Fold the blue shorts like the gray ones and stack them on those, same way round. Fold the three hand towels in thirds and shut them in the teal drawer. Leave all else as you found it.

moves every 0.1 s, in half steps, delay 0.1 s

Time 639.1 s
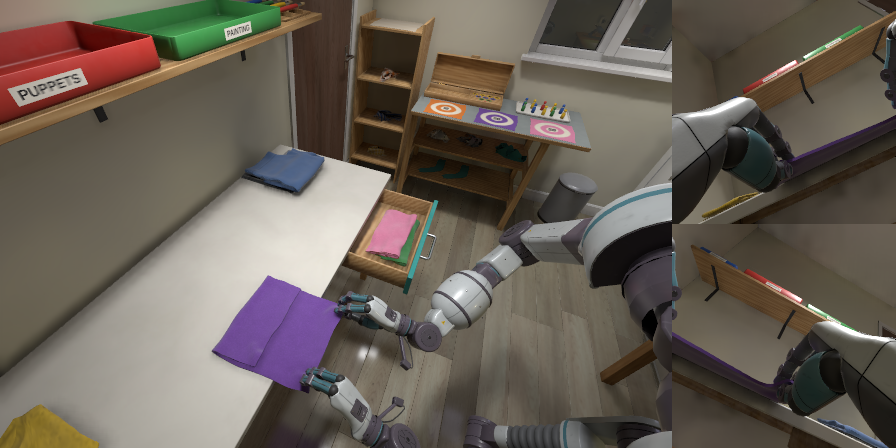C543 R518710374411536528467407515000t520552651i531566654m505563652e661678420 L497709324420536548533593485000t521449652i531436654m506436653e599703191

L507498496i497523489
hold
Lm501510495
hold
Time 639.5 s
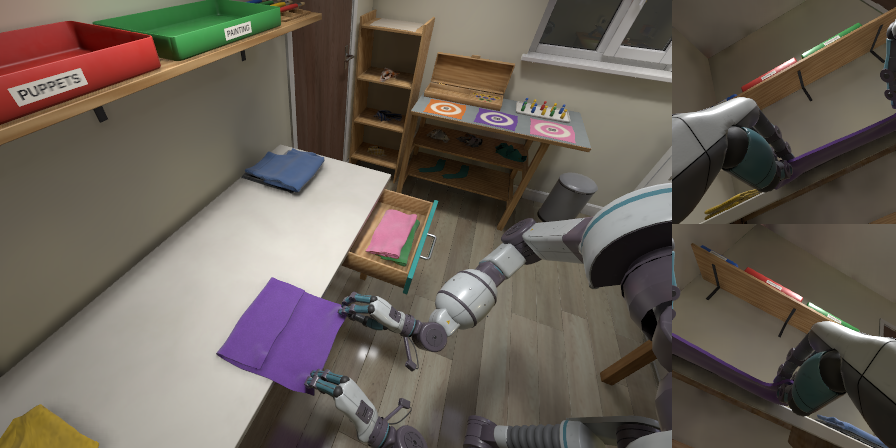C543 R518710373412537528466407516000t520552651i531566654m505563652e662678420 L498708323420537547534593484000t521449652i531436654m506436653e601703191

hold
hold
hold
R497476503495500487500 L493480504495498487500
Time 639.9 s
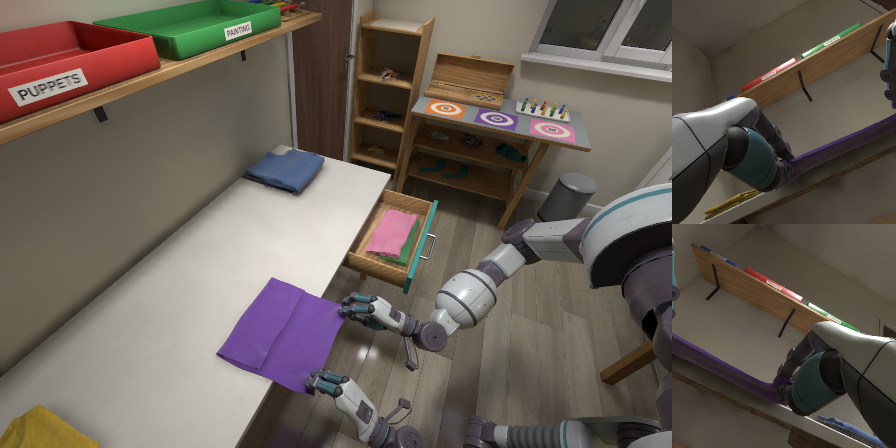C543 R518710373411537528466407516000t520552651i531566654m505563652e662678420 L498708323420537547534593484000t521450652i531437654m505436653e601703191

R493454504490500476500 L487456505490498476500e590522560
R493446504489500474500 L487444505490500476500e575518559
R495460503490500478500 L489452505493502479500e506508523
R487462505491500480500 L481458507493500481500e436498485
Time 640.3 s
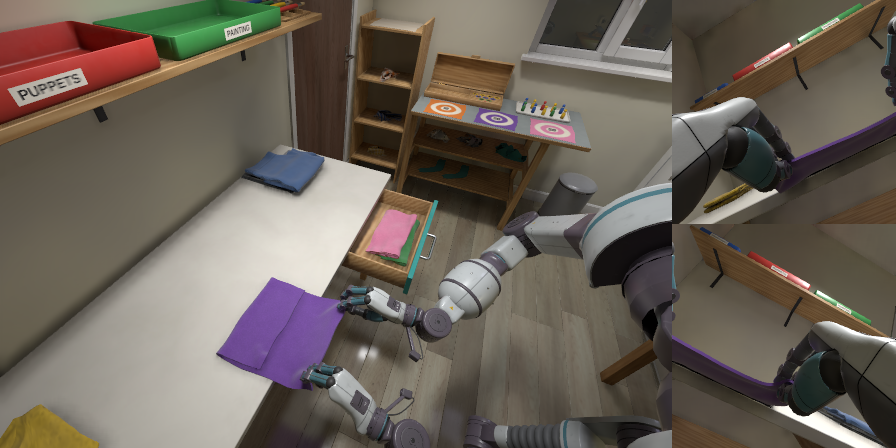C543 R517701375419553525452415522000t520553651i531566654m505563652e662672425 L495700324427552544548585479000t521449652i531437654m505436653e611706199

R478460504490498476500 L473460509490500476500e390492474
R475452506489498472500 L466456513487500472500e365486479
R470450512488500468500 L463452518486502469500
R461450516485500467500 L457450519485502465500t505468485
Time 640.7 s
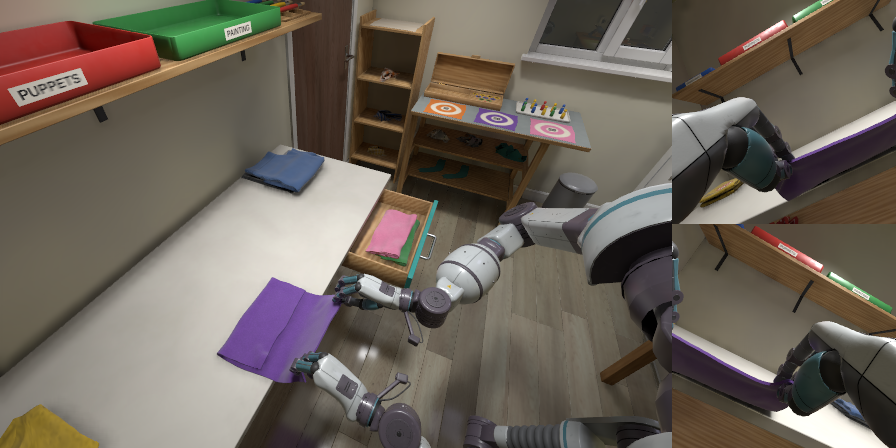C543 R513694375428567521439426527000t520553651i531566654m505563652e659668429 L490693326436566540561575473000t521449652i531437654m505436653e593704196

R448452522485498465500 L448450522484502463500i497523489
R438456524485498465500e418456533 L438454524483500465500
R434464525485500465500e410456527 L435464529485500465500m501510495
R433472527485500465500e410462519 L435474529485502465500t505468485
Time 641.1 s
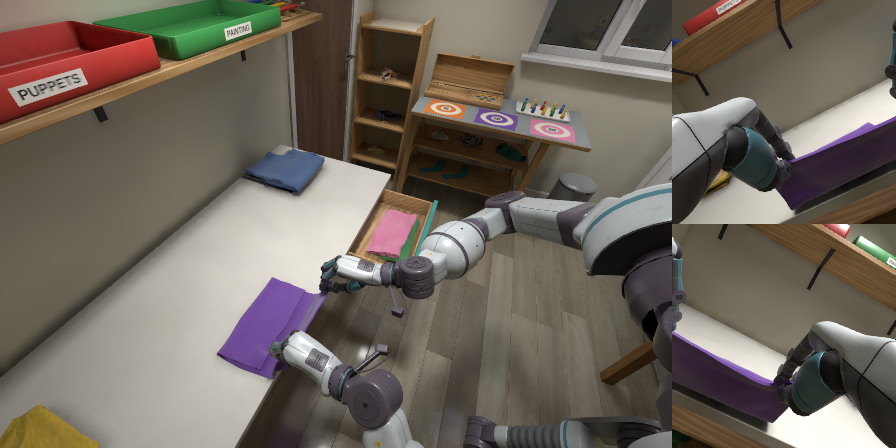C543 R503685380447584513423446534000t520553651i531566654m505563652e645661436 L479684330454583531576555466000t521449652i532437654m505437653e563700202

R433484527483500465500e414468512 L433484529485502465500i497524488
R433496527483498465500e417470505 L431496528485500465500m502510495
R431504528485498465500e415472499 L429502528485500465500t505468485
R429510528485500467500e414474493 L429508530485500465500
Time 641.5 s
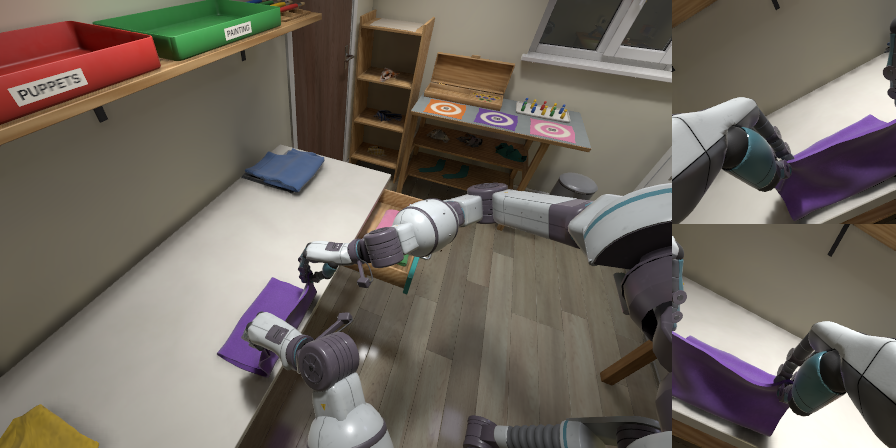C543 R489684385469595503413471539000t520553651i531566654m505564652e627654438 L466683336477595522587530461000t520449652i530436655m506437653e541694217

R433514527485500467500 L433512529485500467500
R437516527485500467500 L437514527485500467500
R442520523485500467500 L442520523486500469500
R445528520486500469500 L446528522486500470500e443452550
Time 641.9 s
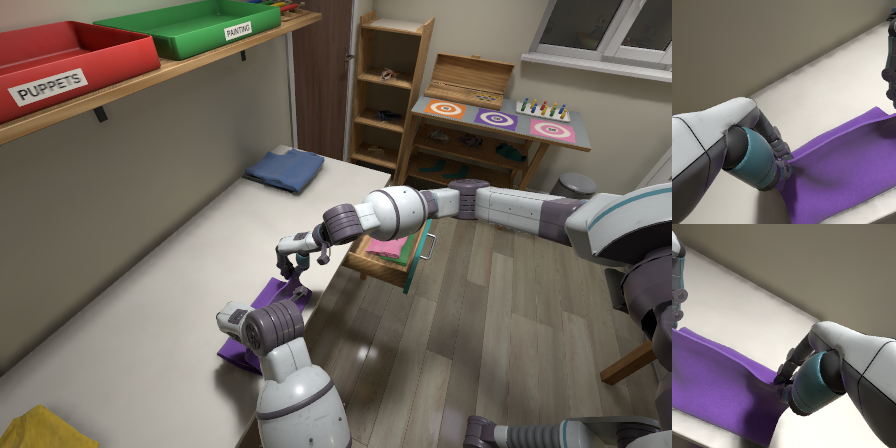C543 R477687391493599492409497541000t520553651i531566654m505564652e610649436 L454686341502599511591503459000t520449652i530436655m506437653e526686232

R449536519486500470500 L450538521486500470500e447452544
R452540521488500470500 L451542517486500470500
R457542517488500470500 L459542517488500470500
R465538515489500472500 L465538515489500472500
